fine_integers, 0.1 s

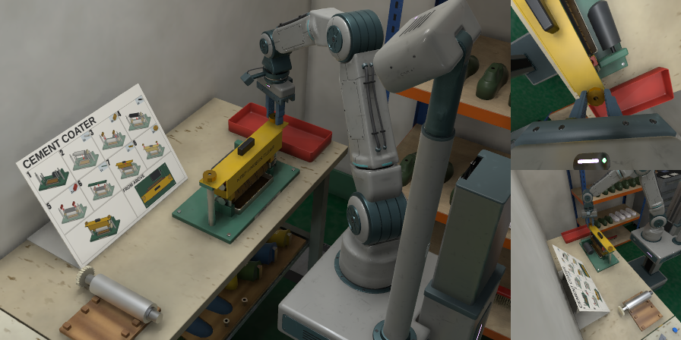R 497 -242 181, 0 0 -100, 94 -33 0, 31. Base. Camera -352 1030 1208, 46 -64 -62, -81 -59 1
49719,-24246,18129,-25621,-18152,-17,3069,0,0,0

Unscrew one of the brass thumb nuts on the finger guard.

49666,-24325,18309,-19891,-24403,-11,2282,-9,-1,-1
